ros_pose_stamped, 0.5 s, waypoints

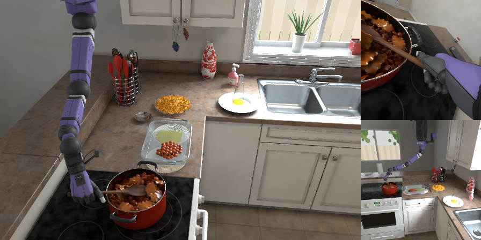R -454 -537 99, 8 3 -100, -46 -89 -6, 0, tips 61 93 85, 19 32 72, 5 29 74, -8 26 69, -21 28 64. Base. Camera -850 -1339 1032, 63 54 -55, 64 -76 0
pose: {position: {x: -0.4537, y: -0.5367, z: 0.0992}, orientation: {x: -0.970, y: 0.238, z: -0.038, w: 0.024}}
gripper: {position: 0.0000}
thumb: {thumb_x: 0.0608, thumb_y: 0.0930, thumb_z: 0.0852}
index: {index_x: 0.0192, index_y: 0.0316, index_z: 0.0717}
middle: {middle_x: 0.0052, middle_y: 0.0290, middle_z: 0.0739}
ring: {ring_x: -0.0084, ring_y: 0.0256, ring_z: 0.0686}
little: {little_x: -0.0214, little_y: 0.0278, little_z: 0.0642}
base: {forward: 0.0000, left: 0.0000, turn_left: 0.000}

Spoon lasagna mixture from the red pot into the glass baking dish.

pose: {position: {x: -0.4537, y: -0.5367, z: 0.1242}, orientation: {x: -0.969, y: 0.237, z: -0.058, w: 0.020}}
thumb: {thumb_x: 0.0591, thumb_y: 0.0918, thumb_z: 0.0875}
index: {index_x: 0.0192, index_y: 0.0312, index_z: 0.0772}
middle: {middle_x: 0.0052, middle_y: 0.0290, middle_z: 0.0740}
little: {little_x: -0.0215, little_y: 0.0280, little_z: 0.0648}
